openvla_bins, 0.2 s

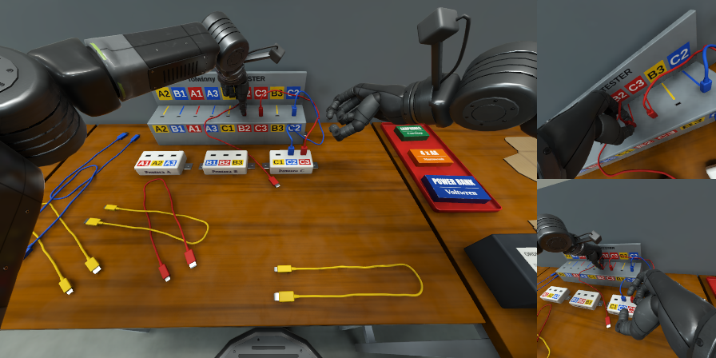R 116 -105 394, -70 43 57, 5 -76 64, 15, tips 17 26 106, 17 68 107, 6 43 74, -10 40 66, -21 39 60. L -75 -208 583, 1 64 77, 9 77 -63, 0, tips 15 -39 124, 18 -56 126, 6 -45 63, -10 -43 56, -22 -42 51. Base. Head 0 36. Camera 423, 0 -65 -76

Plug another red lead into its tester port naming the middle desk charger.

128 128 128 128 128 128 40 128 128 128 128 128 128 128 128 128 128 128 128 128 128 128 129 126 129 128 128 128 2 128 128 128 128 128 128 128 128 128 128 128 128 128 128 128 128 128 128 128 128
